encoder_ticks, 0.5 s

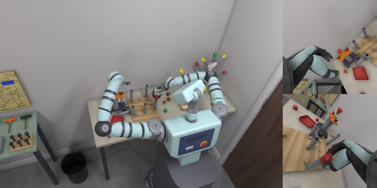R joints 104 45 -88 105 89 -51 52, 496 36 167, -1 2 -100, 60 80 1, 23, tips 12 19 104, 20 55 105, 5 55 105. L joints 112 111 -66 113 133 -101 63, 422 379 418, 0 0 -100, -100 0 0, 41, tips 13 -12 105, 20 -66 105, 5 -66 105. Torso joints 206. Base. Camera -575 557 1417, 65 -24 -72, -31 -95 3
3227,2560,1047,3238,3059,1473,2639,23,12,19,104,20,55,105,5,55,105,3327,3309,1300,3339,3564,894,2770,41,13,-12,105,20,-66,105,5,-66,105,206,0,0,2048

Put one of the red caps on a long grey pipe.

3213,2553,1043,3235,3038,1481,2642,4,16,58,87,17,35,97,4,35,96,3326,3308,1300,3337,3563,894,2769,41,12,-13,105,20,-66,105,5,-66,105,206,0,0,2048
